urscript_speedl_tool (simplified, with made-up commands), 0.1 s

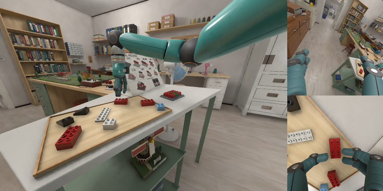R -111 148 443, -1 100 0, 3 0 100, 30, tips 0 -24 130, 12 23 130, -12 23 130. L -332 -177 -351, -66 37 65, 54 -37 76, 126, tips 0 75 145, 12 -74 147, -12 -74 147. Base. Head -45 19. Camera 203, 0 32 95, 100 0 0

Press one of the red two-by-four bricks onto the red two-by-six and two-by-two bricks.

right: speedl(in_tool([0.006, 0.003, 0.070, -0.04, 0.00, -0.09]), a=5)
right: rq_move(195)
right: set_thumb([0.000, 0.000, 0.000])
right: set_index([0.000, 0.000, 0.000])
right: set_middle([0.000, 0.000, 0.000])
left: speedl(in_tool([0.000, 0.000, 0.000, 0.00, 0.00, 0.00]), a=5)
left: rq_move(0)
left: set_thumb([0.000, 0.000, 0.000])
left: set_index([0.000, 0.000, 0.000])
left: set_middle([0.000, 0.000, 0.000])
set_base([0.000, 0.000, 0.00])
set_head([0.00, 0.00])
